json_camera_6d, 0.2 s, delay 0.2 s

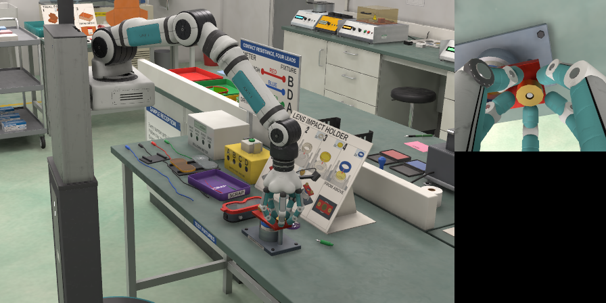R 151 187 1847, -1 95 32, -62 24 -75, 34, tips 0 -25 147, 23 -8 147, 14 20 147, -14 20 147, -24 -7 147. Base. Camera 861, 2 -95 -32
{"arm": {"position": [0.151, 0.187, 1.847], "rotation": [0.785, 0.208, -0.584, -0.620, 0.242, -0.747], "gripper": 0.034, "thumb": [0.000, -0.025, 0.147], "index": [0.023, -0.008, 0.147], "middle": [0.014, 0.020, 0.147], "ring": [-0.014, 0.020, 0.147], "little": [-0.024, -0.007, 0.147]}, "base": [0.000, 0.000, 0.000]}

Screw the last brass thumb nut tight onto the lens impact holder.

{"arm": {"position": [0.151, 0.188, 1.848], "rotation": [0.986, -0.040, 0.164, 0.168, 0.319, -0.933], "gripper": 0.034, "thumb": [0.000, -0.025, 0.147], "index": [0.024, -0.008, 0.147], "middle": [0.015, 0.021, 0.147], "ring": [-0.015, 0.020, 0.146], "little": [-0.023, -0.007, 0.147]}, "base": [0.000, 0.000, 0.000]}
